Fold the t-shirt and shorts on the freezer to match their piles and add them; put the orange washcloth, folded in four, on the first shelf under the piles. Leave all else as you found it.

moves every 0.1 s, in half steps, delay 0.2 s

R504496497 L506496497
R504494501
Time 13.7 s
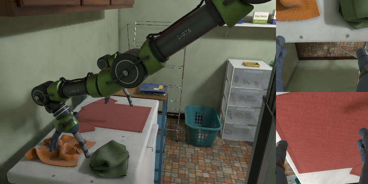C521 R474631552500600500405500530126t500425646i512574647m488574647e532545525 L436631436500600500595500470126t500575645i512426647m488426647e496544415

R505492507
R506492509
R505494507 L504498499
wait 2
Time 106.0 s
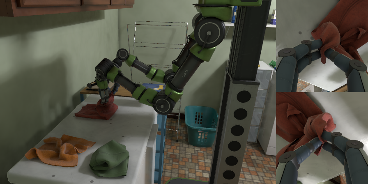C521 R457632592497599488580509560000t500491645i512507647m488507647e552609603 L448631556503599512454491589000t500508643i512492645m488493645e531608507

R453526512 L453524512
R455526509 L453526512
R455528509 L455528511
R457530509 L455530511
R457532511 L457532509
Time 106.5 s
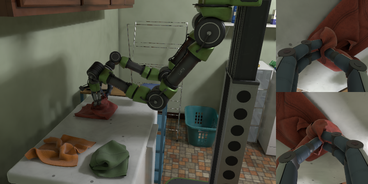C521 R446637594498599488580509560000t500491645i512507647m488507647e545605604 L437637559503599512454491588000t500508643i512492645m488493645e524604509

R459532511 L459532509
R465526508 L467528507
R475520506 L475520506
R487512504 L487510504
hold
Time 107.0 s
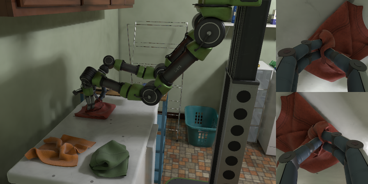C521 R437644596498599488579509560000t500491645i512507647m488507647e538601605 L429644560503599512454491588000t500508643i512492645m488493645e517599511

hold
hold
hold
hold
R500504500 L500506500
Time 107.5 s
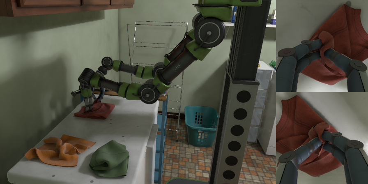C521 R436645596497599488580510560000t500491645i512507647m488507647e538600605 L428645561503599512454490588000t500508643i512492645m488493645e517598511

R496508501 L498510500
R494512501 L496514501
R494512501 L496514501
L498510500
hold
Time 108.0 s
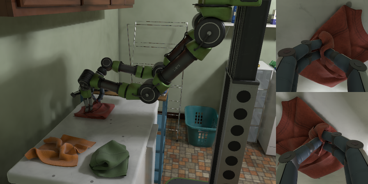C521 R435647596497599488580510560000t500491645i512507647m488507647e537599605 L427647561503599512454490588000t500508643i512492645m488493645e516598511

hold
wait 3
R502500500t500515493i500489495m500488495 Lt500492496m500506497
Rt500505496i500498497m500498497 Lt500500499i500499499m500498499
Rt500489499i500512499m500512499 Lt500514502i500487501m500486501
Rt500481500i500520500m500520500 Lt500521503i500481502m500480502
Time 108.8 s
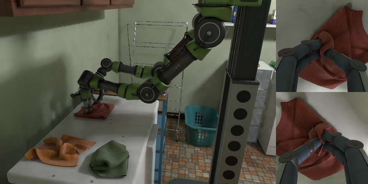C521 R435648596497599488580510560000t500491645i512507647m488507647e537599605 L427648561503599512454490588000t500508643i512492645m488492645e516598511

Rt500479501i500521501m500521500 Lt500520503i500481502m500481502
Rt500487501i500513501m500513501 Li500489501m500489501
Rt500495500i500505500 Lt500504500
Rm500501500
hold
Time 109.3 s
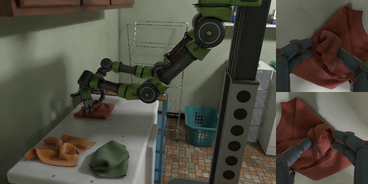C521 R435648596497599488580510560041t500470645i512528647m488528647e537599605 L427648561503599512454490588040t500529645i512472647m488472647e516598511

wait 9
R496498499 L496500503
R488500498 L489500506
R477500496 L480500511
R469500497 L472500517
R465500500500500502500 L468500517500500502500
R464500502503500506500 L468500513501500506500
R464500506503500508500 L467498509502500510500
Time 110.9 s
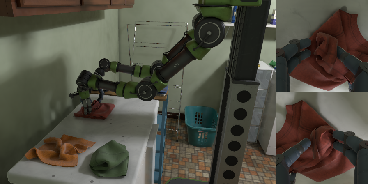C521 R430648596497599488579509560041t500470645i512528647m488528647e532595606 L423648563503599512454491588040t500529645i512472647m488472647e511593513

R464498506504500510500 L467498509502500510500
R464498506502500510500 L465498510502500510500
R465498508502500512500 L465498510502500510500
R465498508502502512500 L465498510504500512500
R467496507502502514500 L465498508504500513500
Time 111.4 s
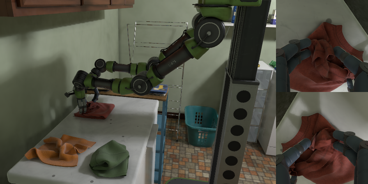C521 R421649597491599490579513560041t500470645i512528647m488528647e526590606 L414649566496599513455487588040t500529645i512472647m488472647e506587515

R467496507505500515500 L467496507505500515500
R469494507505500515500 L468494505503500516500
R473494508505500515500 L474494504503500516500
R481494507502500512500 L480492503502500512500
R490496504501500508500 L490496502
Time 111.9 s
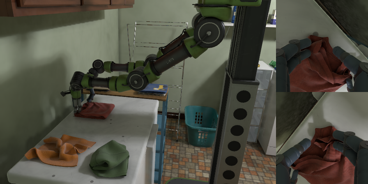C521 R413648599481598492577520560041t500470645i512528647m488528647e524587606 L406648568486598515457480588040t500529645i512472647m488472647e503583516

L498496500501500504500
L502498500
hold
hold
hold
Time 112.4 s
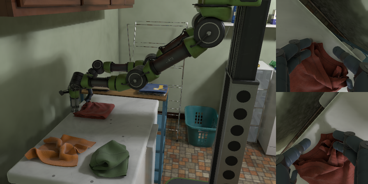C521 R411648599477597493577522560041t500470645i512528647m488528647e524586606 L404648568483597516458478588040t500529645i512472647m488472647e502583516

hold
hold
R504496499 L506496499
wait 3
R504484499 L503482493502500500500
R506468497 L504466487
R510448496 L508446476
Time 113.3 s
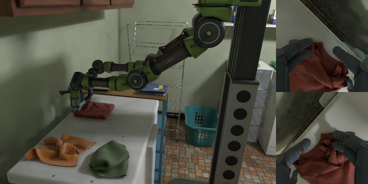C521 R411648599477597493577522560041t500470645i512528647m488528647e524587606 L404648568483597516458478588040t500529645i512472647m488472647e503583516

R515440492 L515436467
R519452491500500498500 L531448452497500496500
R522472486499500494500 L545466440495500495500
R524490486499500492500 L556484432495498493500
R526496486499500492500 L560488432495498493500
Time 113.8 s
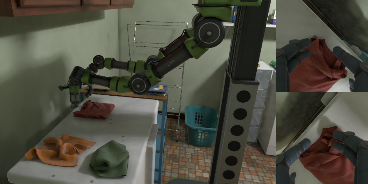C521 R413638598478597493577522560041t500470645i512528647m488528647e526590606 L407637562483597516458478588040t500529645i512472647m488472647e508591511

R526496486497500492500 L560488432493500493500
R526496486497500492500 L559488430493500493500
R526496486497500492500 L560488432493500493500
R526498486499500492500 L559490430492498491500
R524498486499500492500 L560488432492500491500
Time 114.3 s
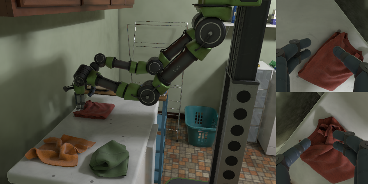C521 R419637595483598491578519560041t500470645i512528647m488528647e528592605 L420635547488599512456484588040t500529645i512472647m488472647e518601504

R524496486499500492500 L560488432492500491500
R524496488499500492500 L560488432495500493500
R526496488499500492500 L560490432495498493500
R526496486499500492500 L560488432493498493500
R526496486497500492500 L560488432493500493500
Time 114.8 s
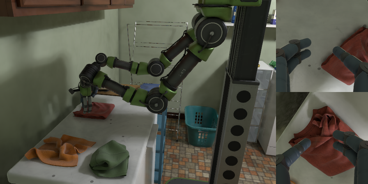C521 R424637592490599490579514560041t500470645i512528647m488528647e530594604 L434633530494600507455491589040t500529645i512472647m488472647e527607499

R524496486497500492500 L558488432492500491500
R524498488499500492500 L556490432493500493500
R520496489499500494500 L548492444495500493500
R517498491499500494500 L539494455495500495500
L524494476
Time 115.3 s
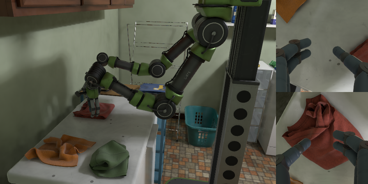C521 R429637589496599489580510559041t500470645i512528647m488528647e532595603 L446631515498600502454498589040t500529645i512472647m488472647e534611494

R506498499
L504498499
hold
hold
hold
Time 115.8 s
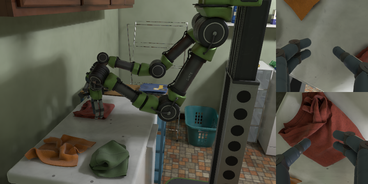C521 R430636588497599488580509559041t500470645i512528647m488528647e532595602 L449630512500600500454500589040t500529645i512472647m488472647e535612493

hold
hold
L500500502
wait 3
R506504497
R509512494
R517522491500498500500
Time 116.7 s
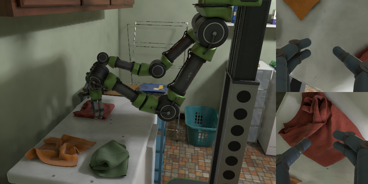C521 R430637588497599488580509559041t500470645i512528647m488528647e532596602 L449630512500600500454500589040t500529645i512472647m488472647e535612493

R521530491
R523534490
R521534491
R517534491
R509532492
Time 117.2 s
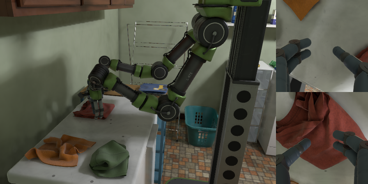C521 R434643586497599488580509560041t500470645i512528647m488528647e536599601 L449630512500600500454500589040t500529645i512472647m488472647e535612493

R494530499 L502498500
R480526503
R469516509501500504500
R465508510501500506500
R463502510501500508500
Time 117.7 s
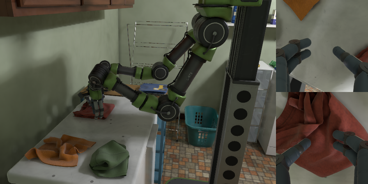C521 R431650586497599488579510560041t500470645i512528647m488528647e534598601 L449630512500600500454500589040t500529645i512472647m488472647e535612493

R461498510502500510500
R461498510502500510500
R461498510502500510500
R461500510502500510500
R461498512504500512500
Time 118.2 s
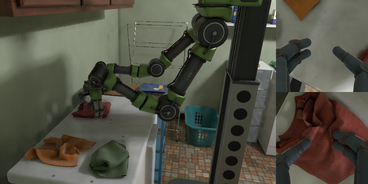C521 R423650588491599489579514560041t500470645i512528647m488528647e529592602 L449630512500600500454500589040t500529645i512472647m488472647e535612493

R461500512504500512500
R461498512504500513500
R461500512502500512500
R463498512502500512500
R469490511502500510500
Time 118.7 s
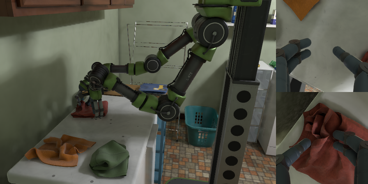C521 R413651591482598492577519561041t500470645i512528647m488528647e523586603 L449630512500600500454500589040t500529645i512472647m488472647e535612493

R477482508502500510500
R488470504
R496462501
R500456500
R502456500
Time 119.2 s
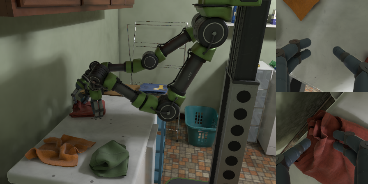C521 R408646592477597492576523561041t500470645i512528647m488528647e520582603 L449630512500600500454500589040t500529645i512472647m488472647e535612493

R502462500
R502470502
R502482502
hold
hold
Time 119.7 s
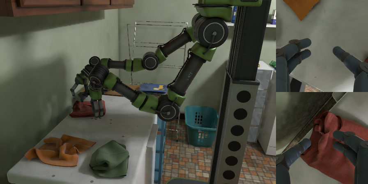C521 R408639592477597492576523561041t500470645i512528647m488528647e521583603 L449630512500600500454500589040t500529645i512472647m488472647e535612493

hold
R512498496502496498500t500492500i500509500m500509500
R523498494503490495500t500483500i500517500m500517500
R537498488505482491500t500479500i500521500m500521500
R546500486506478489500
R550500484508474487500
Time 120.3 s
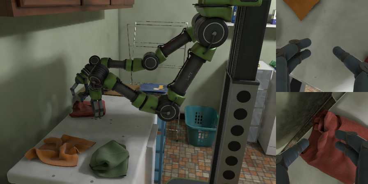C521 R410639592479598493574521564061t500460646i512538647m488538647e522584603 L449630512500600500454500589040t500529645i512472647m488472647e535612493

R552502483508472487500
R552500483508472487500
R552500483508472487500i500501500
R554500485508472487500
R554500483508472487500
